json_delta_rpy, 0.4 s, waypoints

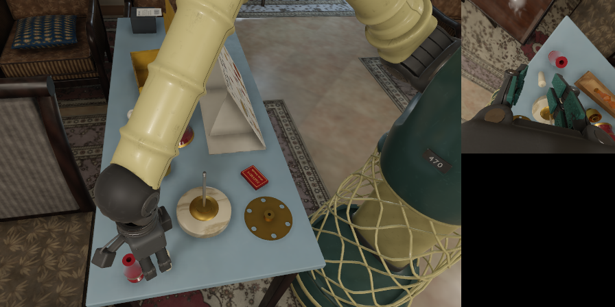R 822 -166 155, -1 0 -100, 1 -100 0, 48. Base. Camera 850 91 747, -40 -52 -76, -84 53 7

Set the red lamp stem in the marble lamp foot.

{"arm": {"position": {"x": 44.0, "y": -43.5, "z": -30.3}, "rotation": {"roll": -0.5, "pitch": -0.4, "yaw": 0.5}}}
